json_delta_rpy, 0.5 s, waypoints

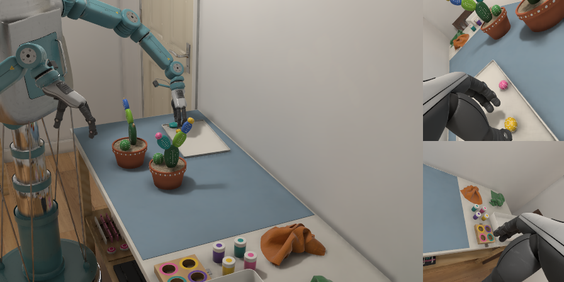R 464 -326 360, 0 0 -100, 100 0 0, 96, tips 15 -12 123, 21 106 124, 4 106 125. L 429 450 57, 0 0 -100, -69 73 0, 40, tips 15 -19 125, 24 -74 125, 6 -74 125. Base. Camera 1263 -1413 976, -31 84 -44, 93 36 3

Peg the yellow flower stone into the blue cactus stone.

{"right": {"position": {"x": 0.1, "y": 0.0, "z": 0.0}}, "left": {"position": {"x": 1.4, "y": -0.2, "z": -29.8}, "thumb": {"thumb_x": 0.2, "thumb_y": 0.2, "thumb_z": 0.2}, "index": {"index_x": 0.0, "index_y": -0.4, "index_z": 0.0}, "middle": {"middle_x": 0.0, "middle_y": -0.4, "middle_z": 0.0}}, "base": {"forward": 0.2, "left": -0.1, "turn_left": 0.0}}
